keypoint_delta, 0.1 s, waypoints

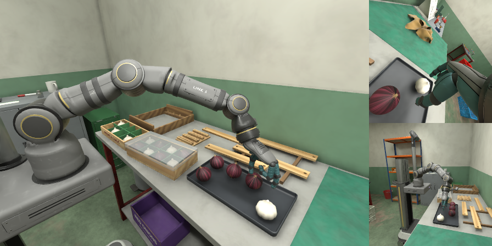R 208 345 400, 0 100 0, 53 0 -85, 40, tips 13 3 104, 13 75 105, 5 37 62. Base. Camera 1204, -2 38 92, 100 4 0

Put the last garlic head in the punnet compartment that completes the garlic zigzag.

R498508470496500502506500498t500500500i500500500m500500500 B500500500
